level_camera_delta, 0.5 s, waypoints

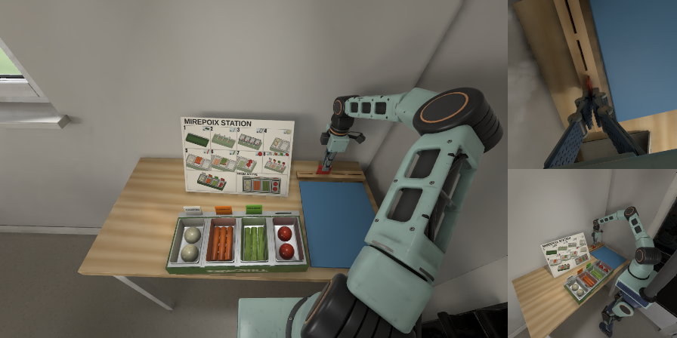R 299 648 608, 0 100 0, -3 0 -100, 3. Base. Camera 1579, 0 74 67, 100 0 0

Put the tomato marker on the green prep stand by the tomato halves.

R500489500500500500497
